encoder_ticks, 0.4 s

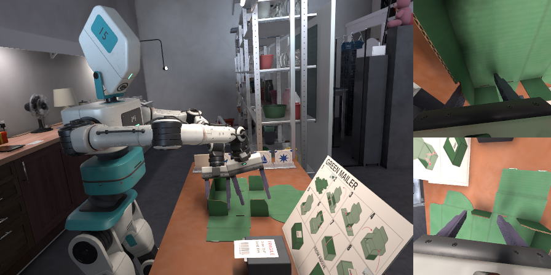R joints 92 13 -106 67 86 -70 -32, 606 -72 80, 24 -1 -97, -97 3 -24, 90. L joints 80 27 -103 92 94 -47 -32, 459 -13 18, 1 -48 -88, 100 -2 3, 70. Torso joints 365. Base. Camera 550 -1011 552, -11 97 -23, 99 10 -8
3097,2194,845,2813,3027,1255,1689,90,2957,2358,877,3093,3118,1513,1686,70,365,0,0,2048

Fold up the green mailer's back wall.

3037,2179,831,2774,2979,1310,1692,90,2940,2342,875,3058,3132,1507,1663,70,364,0,0,2048
